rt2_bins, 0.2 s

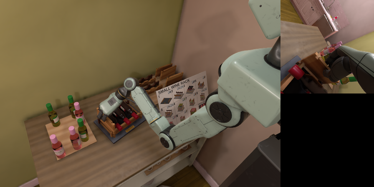R 546 278 142, 29 20 -94, -36 93 9, 6, tips 20 46 147, 30 71 149, 8 71 149, -13 52 67. Base. Camera -141 429 1012, 63 -34 -70, -42 -91 6

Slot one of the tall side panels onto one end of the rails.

0 128 128 125 128 128 128 255 128 128 128 128 128 128 128 128 128 128 128 128 128 128 128
